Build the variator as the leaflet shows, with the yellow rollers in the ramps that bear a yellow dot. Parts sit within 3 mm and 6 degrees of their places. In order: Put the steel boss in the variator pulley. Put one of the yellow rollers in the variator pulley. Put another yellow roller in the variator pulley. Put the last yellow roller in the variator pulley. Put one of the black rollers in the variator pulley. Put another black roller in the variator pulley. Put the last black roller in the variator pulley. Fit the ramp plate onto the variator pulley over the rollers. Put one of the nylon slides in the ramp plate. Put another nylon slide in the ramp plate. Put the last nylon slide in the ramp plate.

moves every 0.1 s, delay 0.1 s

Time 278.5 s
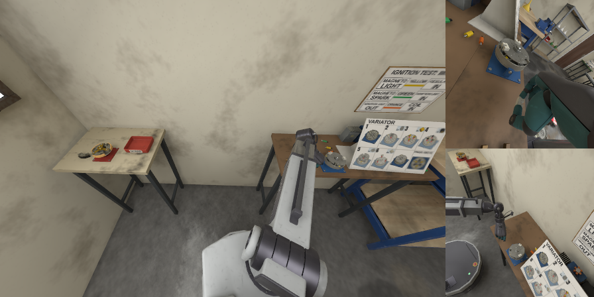C548 R634675377498600500590502456001t518531604i518562605m507534580r492530573l482531565e598621365

R551484494499508504500t500503499m500499497l501500498
R552492494499508504500m500500497r500499496
R544499495500507504500t500502499r500500497
R532504497500506503500t500501499
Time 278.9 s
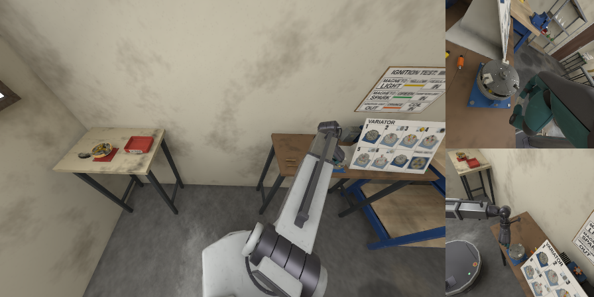C548 R652669375491600500585507448000t518532604i519562605m507533578r492530571l483531563e616617367

R518505499500504501500i500497499m500500501r500500499l500500502
R506503500t500500499m500500503r500500501l500501503
Ri500498499m500501504r500500502l500501504
Rr500501502
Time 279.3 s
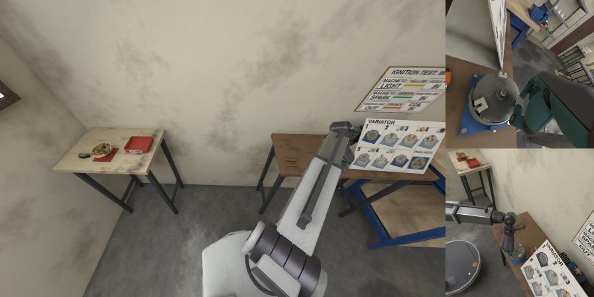C548 R661670374488599500581510443001t518532604i518562605m507534579r492529571l482531564e626617368

Rt500501499i501497498
R500500501t500503499i501496498r500500499l501500501
Rm500499498r500499497l501500499
Rm500499497r500499496l501500498
